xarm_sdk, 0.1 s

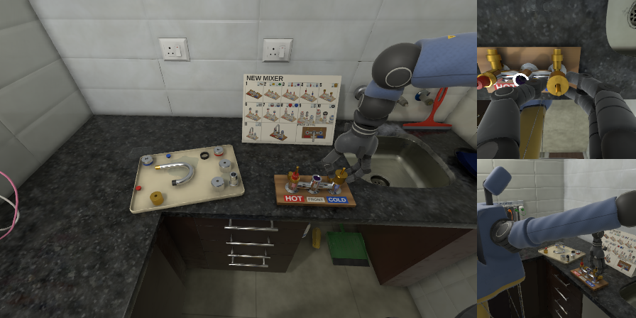R 559 -403 102, 1 -1 -100, -21 -98 1, 29, tips 0 -26 176, 15 25 178, -15 25 177. Base. Head -6 44. Camera 136 -16 619, 72 -7 -70, -10 -99 0
arm.set_servo_cartesian([558.8, -403.0, 101.9, 179.4, -0.8, -11.8])
arm.set_gripper_position(162)
arm.move_thumb(0.0, -26.2, 176.3)
arm.move_index(15.2, 25.4, 177.8)
arm.move_middle(-15.2, 25.2, 177.4)
base.move(0.0, 0.0, 0.0)
head.move(-5.9, 43.9)

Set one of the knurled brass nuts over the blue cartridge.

arm.set_servo_cartesian([559.8, -403.2, 100.3, 179.4, -0.7, -36.3])
arm.set_gripper_position(80)
arm.move_thumb(0.0, -13.4, 172.5)
arm.move_index(15.2, 13.3, 173.8)
arm.move_middle(-15.2, 15.0, 174.5)
head.move(-5.7, 43.9)
